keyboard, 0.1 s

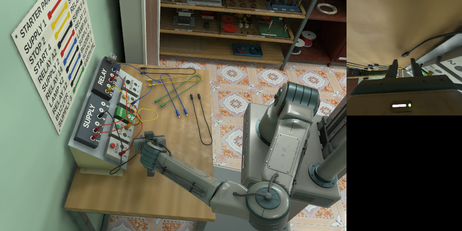R -51 856 591, -13 65 75, -99 0 -17, 35. Base. Camera 1692, 4 77 64, 100 -6 0

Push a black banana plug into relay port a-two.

> a1 f2 k1 q1
